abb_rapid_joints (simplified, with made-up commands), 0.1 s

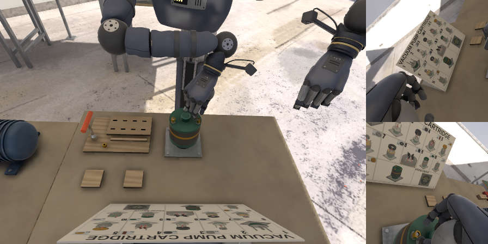R joints 67 -9 -95 96 36 -115 123, 408 118 1022, 3 -1 -100, 91 -41 3, 9, tips 15 29 124, 16 64 125, 7 43 71, -10 41 63, -22 39 56. L joints 39 102 -44 125 93 -43 3, 418 371 1150, 1 -1 -100, -91 42 -1, 15, tips 17 -26 106, 17 -68 108, 7 -44 74, -10 -40 66, -21 -39 59. Torso joints 839. Base. Camera 865 143 1490, -65 -11 -75, -23 97 6
T_ROB_R: MoveAbsJ [67.3,-8.9,-94.7,96.1,35.6,-115.1,122.6], v10, fine, tool0;
T_ROB_R: g_MoveTo 9.5;
T_ROB_R: Set_thumb [15.0,29.3,124.5];
T_ROB_R: Set_index [15.7,64.2,125.2];
T_ROB_R: Set_middle [6.6,43.4,71.1];
T_ROB_R: Set_ring [-9.8,41.3,62.9];
T_ROB_R: Set_little [-21.9,39.3,56.1];
T_ROB_L: MoveAbsJ [38.8,102.1,-44.0,125.5,93.3,-43.4,3.0], v10, fine, tool0;
T_ROB_L: g_MoveTo 14.6;
T_ROB_L: Set_thumb [17.4,-26.2,106.1];
T_ROB_L: Set_index [17.3,-67.7,108.2];
T_ROB_L: Set_middle [6.6,-43.7,73.8];
T_ROB_L: Set_ring [-10.1,-40.3,66.2];
T_ROB_L: Set_little [-21.1,-39.0,59.4];
Set_torso [838.8];
Set_base [0.0,0.0,0.0];

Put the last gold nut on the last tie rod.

T_ROB_R: MoveAbsJ [70.4,-7.2,-94.6,99.4,38.1,-114.1,120.6], v150, fine, tool0;
T_ROB_R: g_MoveTo 9.4;
T_ROB_R: Set_thumb [15.1,29.9,124.5];
T_ROB_R: Set_index [15.5,64.0,125.2];
T_ROB_R: Set_middle [6.5,43.1,72.2];
T_ROB_R: Set_ring [-9.8,41.4,64.2];
T_ROB_R: Set_little [-21.0,39.6,57.5];
T_ROB_L: MoveAbsJ [38.7,102.0,-44.0,125.6,93.1,-43.4,3.2], v10, fine, tool0;
T_ROB_L: g_MoveTo 15.2;
T_ROB_L: Set_thumb [17.3,-25.5,106.8];
T_ROB_L: Set_index [17.3,-68.2,108.1];
T_ROB_L: Set_middle [6.6,-43.8,73.7];
T_ROB_L: Set_ring [-10.1,-39.5,66.0];
T_ROB_L: Set_little [-21.4,-39.4,59.0];
Set_torso [839.7];
